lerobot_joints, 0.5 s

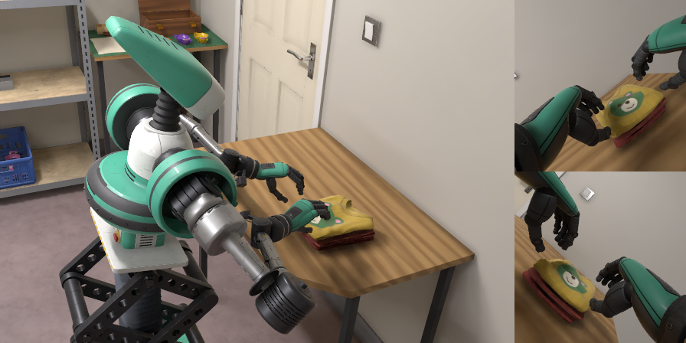R joints 50 65 -83 140 -40 -61 91, 457 -101 873, 71 13 -69, 65 25 72, 36, tips 15 21 124, 21 72 125, 4 72 125, -12 73 121, -28 74 109. L joints 67 55 -88 138 -11 -64 87, 462 39 877, 51 -22 -83, -80 24 -55, 36, tips 15 -21 124, 21 -72 125, 4 -72 125, -13 -72 122, -28 -74 109. Torso joints 202. Base. Camera -287 -1185 1799, 39 77 -51, 90 -43 5
{"right_j1.pos": 50.2, "right_j2.pos": 65.2, "right_j3.pos": -83.2, "right_j4.pos": 139.6, "right_j5.pos": -40.4, "right_j6.pos": -61.1, "right_j7.pos": 90.9, "right_grip.pos": 37, "right_thumb_x.pos": 15.0, "right_thumb_y.pos": 21.4, "right_thumb_z.pos": 124.3, "right_index_x.pos": 21.0, "right_index_y.pos": 71.9, "right_index_z.pos": 125.3, "right_middle_x.pos": 4.0, "right_middle_y.pos": 72.0, "right_middle_z.pos": 125.3, "right_ring_x.pos": -12.5, "right_ring_y.pos": 72.5, "right_ring_z.pos": 121.2, "right_little_x.pos": -27.6, "right_little_y.pos": 74.2, "right_little_z.pos": 109.1, "left_j1.pos": 67.3, "left_j2.pos": 54.9, "left_j3.pos": -88.3, "left_j4.pos": 137.8, "left_j5.pos": -11.2, "left_j6.pos": -64.0, "left_j7.pos": 86.9, "left_grip.pos": 37, "left_thumb_x.pos": 15.4, "left_thumb_y.pos": -21.1, "left_thumb_z.pos": 124.3, "left_index_x.pos": 21.0, "left_index_y.pos": -72.0, "left_index_z.pos": 125.4, "left_middle_x.pos": 4.0, "left_middle_y.pos": -72.1, "left_middle_z.pos": 125.1, "left_ring_x.pos": -12.6, "left_ring_y.pos": -72.5, "left_ring_z.pos": 121.5, "left_little_x.pos": -27.6, "left_little_y.pos": -74.4, "left_little_z.pos": 109.2, "t1.pos": 201.6, "forward.pos": 0.0, "left.pos": 0.0, "turn_left.pos": 0.0}

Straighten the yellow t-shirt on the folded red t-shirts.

{"right_j1.pos": 67.2, "right_j2.pos": 72.4, "right_j3.pos": -76.8, "right_j4.pos": 138.4, "right_j5.pos": 7.2, "right_j6.pos": -48.1, "right_j7.pos": 66.4, "right_grip.pos": 37, "right_thumb_x.pos": 15.2, "right_thumb_y.pos": 21.5, "right_thumb_z.pos": 124.3, "right_index_x.pos": 20.9, "right_index_y.pos": 72.4, "right_index_z.pos": 125.4, "right_middle_x.pos": 4.1, "right_middle_y.pos": 72.0, "right_middle_z.pos": 125.4, "right_ring_x.pos": -12.4, "right_ring_y.pos": 72.5, "right_ring_z.pos": 121.2, "right_little_x.pos": -27.4, "right_little_y.pos": 73.9, "right_little_z.pos": 108.9, "left_j1.pos": 79.7, "left_j2.pos": 60.6, "left_j3.pos": -84.9, "left_j4.pos": 135.4, "left_j5.pos": 18.9, "left_j6.pos": -57.0, "left_j7.pos": 67.5, "left_grip.pos": 37, "left_thumb_x.pos": 15.3, "left_thumb_y.pos": -21.3, "left_thumb_z.pos": 124.3, "left_index_x.pos": 21.2, "left_index_y.pos": -72.3, "left_index_z.pos": 125.5, "left_middle_x.pos": 4.0, "left_middle_y.pos": -71.5, "left_middle_z.pos": 125.0, "left_ring_x.pos": -12.5, "left_ring_y.pos": -72.5, "left_ring_z.pos": 121.5, "left_little_x.pos": -27.4, "left_little_y.pos": -74.1, "left_little_z.pos": 109.1, "t1.pos": 201.4, "forward.pos": 0.0, "left.pos": -0.2, "turn_left.pos": 0.0}
